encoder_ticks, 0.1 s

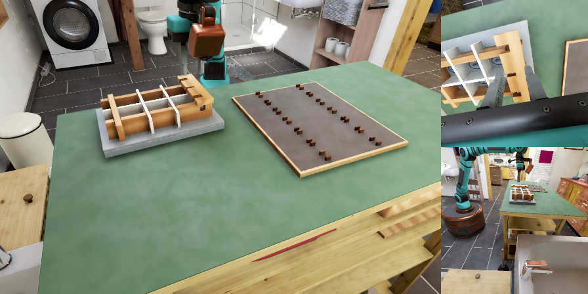R joints -2 27 62 -4 89 -26, 928 9 980, 4 -7 -100, -46 88 -8, 34. Base. Camera 1592 114 1253, -79 -4 -62, -5 100 0
2030,2353,2751,2004,3063,1753,34,0,0,2048

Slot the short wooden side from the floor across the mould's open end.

1990,2337,2785,1881,2999,1803,34,0,0,2048
